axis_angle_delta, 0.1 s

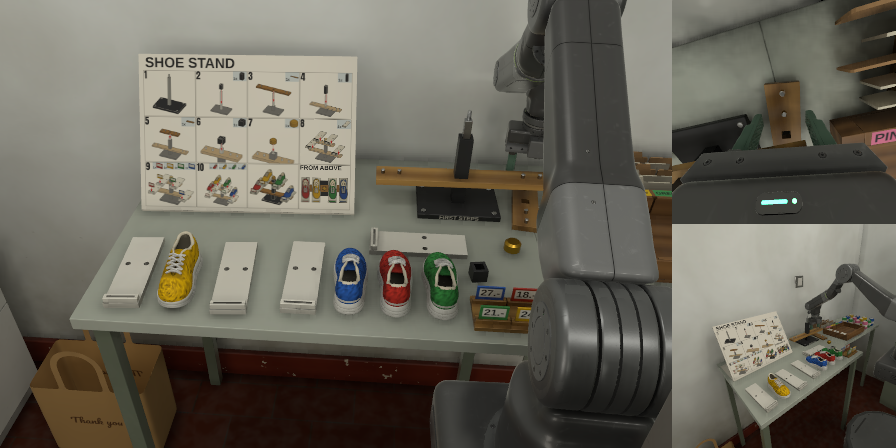R 723 -101 36, 0 0 -100, -16 -99 0, 61. Base. Camera -324 223 687, 80 5 -60, 6 -100 0

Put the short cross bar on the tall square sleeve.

position: 0.0 -0.1 -1.7; rotation: 0.93 0.38 -0.03 0.1
base: 0.0 0.0 0.0
